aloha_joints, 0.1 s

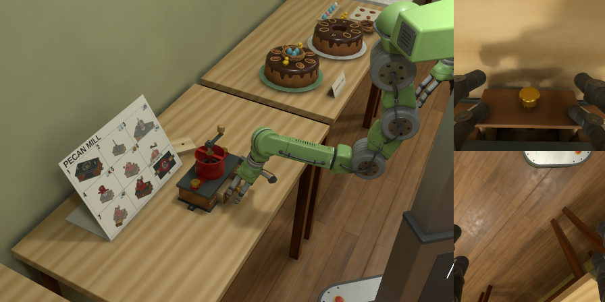R joints -2 -62 95 85 105 165 18, 341 -186 1082, 0 0 -100, 0 100 0, 126, tips 18 -74 147, 18 74 147, -18 74 147, -18 -74 147. L joints 64 -18 24 92 156 95 46, 272 534 865, 22 24 -95, -74 67 0, 85, tips 18 51 147, 18 -50 147, -18 -50 147, -18 50 147. Torso joints 835. Base. Camera -929 876 2078, 74 -18 -64, -23 -97 1
[1.108, -0.321, 0.425, 1.599, 2.729, 1.656, 0.800, 0.67, 0.018, 0.051, 0.147, 0.018, -0.050, 0.147, -0.018, -0.050, 0.147, -0.018, 0.050, 0.147, -0.043, -1.075, 1.657, 1.482, 1.834, 2.874, 0.306, 1.00, 0.018, -0.074, 0.147, 0.018, 0.074, 0.147, -0.018, 0.074, 0.147, -0.018, -0.074, 0.147, 0.835, 0.000, 0.000, 0.000]

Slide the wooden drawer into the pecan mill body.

[1.098, -0.283, 0.421, 1.567, 2.725, 1.656, 0.810, 0.67, 0.018, 0.051, 0.147, 0.018, -0.049, 0.147, -0.018, -0.050, 0.147, -0.018, 0.050, 0.147, -0.043, -1.075, 1.658, 1.482, 1.834, 2.874, 0.306, 1.00, 0.018, -0.074, 0.147, 0.018, 0.074, 0.147, -0.018, 0.074, 0.147, -0.018, -0.074, 0.147, 0.835, 0.000, 0.000, 0.000]
